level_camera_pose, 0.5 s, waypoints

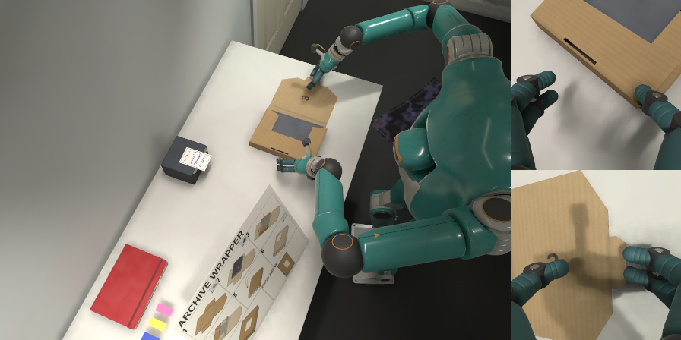R 186 1221 959, -46 88 -8, 38 28 88, 54, tips 0 -36 133, 12 34 134, -12 36 133. L 108 1186 611, -32 78 54, 94 19 28, 85, tips 0 52 146, 12 -50 147, -12 -50 146. Base. Camera 1239, -2 90 44, 100 2 0
R547805490454588492538528588054t500500500i500500500m500500500 L527797403468578554594519528085t500500500i500500500m500500500 B500500500

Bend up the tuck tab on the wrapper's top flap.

R546804489454588492538529588053t500501499i500500499m500497501 L527799402466578552594522527089t500503500
